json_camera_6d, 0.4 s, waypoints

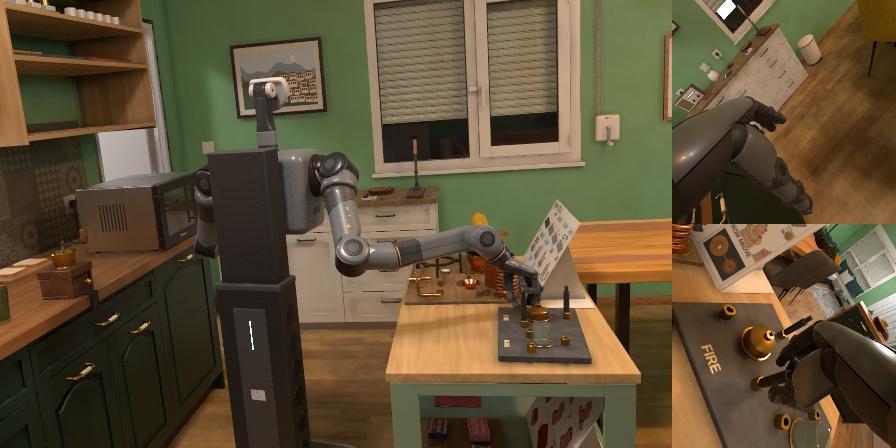R 516 215 1728, 14 99 2, 96 -15 24, 28, tips 17 25 124, 26 70 125, 6 69 124, -13 40 67. L -340 -62 2526, 8 98 20, -44 22 -87, 96, tips 17 13 122, 29 -106 123, 6 -107 125, -18 -107 121. Base. Camera 1464, -8 -98 -20
{"right": {"position": [0.516, 0.215, 1.728], "rotation": [-0.244, 0.015, 0.970, 0.959, -0.145, 0.243], "gripper": 0.028, "thumb": [0.017, 0.025, 0.124], "index": [0.026, 0.070, 0.125], "middle": [0.006, 0.069, 0.124], "ring": [-0.013, 0.040, 0.067]}, "left": {"position": [-0.340, -0.062, 2.526], "rotation": [0.894, 0.015, -0.448, -0.440, 0.217, -0.872], "gripper": 0.096, "thumb": [0.017, 0.013, 0.122], "index": [0.029, -0.106, 0.123], "middle": [0.006, -0.107, 0.125], "ring": [-0.018, -0.107, 0.121]}, "base": [0.000, 0.000, 0.000]}

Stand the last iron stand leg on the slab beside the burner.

{"right": {"position": [0.506, 0.144, 1.742], "rotation": [-0.306, 0.025, 0.952, 0.939, -0.158, 0.306], "gripper": 0.028, "thumb": [0.017, 0.024, 0.124], "index": [0.026, 0.070, 0.125], "middle": [0.006, 0.070, 0.124], "ring": [-0.013, 0.040, 0.066]}, "left": {"position": [-0.340, -0.062, 2.526], "rotation": [0.894, 0.014, -0.448, -0.440, 0.217, -0.872], "gripper": 0.096, "thumb": [0.017, 0.013, 0.122], "index": [0.029, -0.106, 0.124], "middle": [0.006, -0.107, 0.125], "ring": [-0.018, -0.107, 0.121]}, "base": [0.000, 0.000, 0.000]}
